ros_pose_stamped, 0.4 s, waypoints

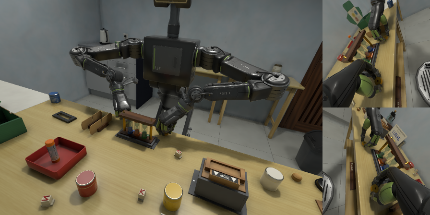R 347 -105 22, 0 0 -100, 63 77 0, 18, tips 15 30 124, 24 62 126, 6 64 125, -10 40 64, -21 40 58. L 349 112 24, -2 -1 -100, -56 83 1, 18, tips 15 -30 124, 24 -63 126, 6 -63 125, -10 -40 63, -21 -39 57. Base. Camera 912 278 466, -83 -29 -48, -37 93 7
right_pose: {position: {x: 0.3471, y: -0.1053, z: 0.0218}, orientation: {x: -0.337, y: -0.942, z: 0.001, w: 0.002}}
right_gripper: {position: 0.0184}
right_thumb: {thumb_x: 0.0146, thumb_y: 0.0297, thumb_z: 0.1245}
right_index: {index_x: 0.0240, index_y: 0.0621, index_z: 0.1259}
right_middle: {middle_x: 0.0060, middle_y: 0.0641, middle_z: 0.1254}
right_ring: {ring_x: -0.0097, ring_y: 0.0404, ring_z: 0.0641}
right_little: {little_x: -0.0211, little_y: 0.0395, little_z: 0.0582}
left_pose: {position: {x: 0.3494, y: 0.1121, z: 0.0240}, orientation: {x: 0.292, y: -0.956, z: 0.000, w: 0.012}}
left_gripper: {position: 0.0185}
left_thumb: {thumb_x: 0.0147, thumb_y: -0.0296, thumb_z: 0.1244}
left_index: {index_x: 0.0243, index_y: -0.0626, index_z: 0.1256}
left_middle: {middle_x: 0.0065, middle_y: -0.0635, middle_z: 0.1252}
left_ring: {ring_x: -0.0100, ring_y: -0.0400, ring_z: 0.0634}
left_little: {little_x: -0.0209, little_y: -0.0391, little_z: 0.0572}
base: {forward: 0.0000, left: 0.0000, turn_left: 0.000}

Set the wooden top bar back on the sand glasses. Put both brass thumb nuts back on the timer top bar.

right_pose: {position: {x: 0.3469, y: -0.1062, z: 0.0939}, orientation: {x: -0.337, y: -0.942, z: 0.001, w: 0.001}}
right_gripper: {position: 0.0027}
right_thumb: {thumb_x: 0.0167, thumb_y: 0.0432, thumb_z: 0.1207}
right_index: {index_x: 0.0230, index_y: 0.0531, index_z: 0.1229}
right_middle: {middle_x: 0.0061, middle_y: 0.0580, middle_z: 0.1223}
right_ring: {ring_x: -0.0096, ring_y: 0.0402, ring_z: 0.0593}
right_little: {little_x: -0.0209, little_y: 0.0399, little_z: 0.0546}
left_pose: {position: {x: 0.3495, y: 0.1114, z: 0.0961}, orientation: {x: 0.292, y: -0.956, z: 0.001, w: 0.011}}
left_gripper: {position: 0.0039}
left_thumb: {thumb_x: 0.0170, thumb_y: -0.0448, thumb_z: 0.1200}
left_index: {index_x: 0.0221, index_y: -0.0536, index_z: 0.1228}
left_middle: {middle_x: 0.0064, middle_y: -0.0565, middle_z: 0.1223}
left_ring: {ring_x: -0.0099, ring_y: -0.0400, ring_z: 0.0594}
left_little: {little_x: -0.0199, little_y: -0.0391, little_z: 0.0542}
